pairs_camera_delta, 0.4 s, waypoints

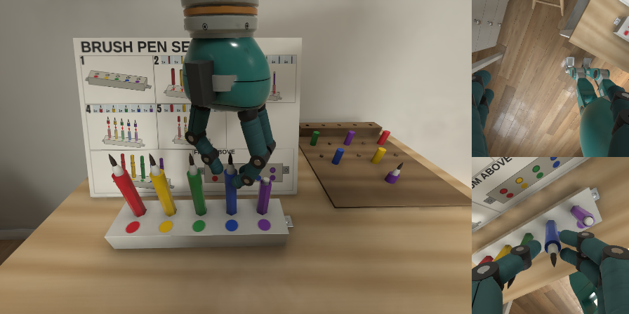R -9 15 233, 2 81 59, 90 25 -36, 20, tips 0 -19 146, 12 18 146, -12 18 146. L -410 -85 -120, 0 80 60, 91 -25 33, 126, tips 0 75 145, 12 -74 147, -12 -74 147. Base. Head -24 37. Camera 278, 0 -80 -60

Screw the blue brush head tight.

R: position x=+0 y=+0 z=+0 rotation rx=+0.0 ry=-0.4 rz=-0.3 grip=-6 thumb thumb_x=+0 thumb_y=+5 thumb_z=+0 index index_x=+0 index_y=-4 index_z=+0 middle middle_x=+0 middle_y=-4 middle_z=+0 | L: position x=+0 y=+0 z=+0 | base forward=+0 left=+0 turn_left=+0.0
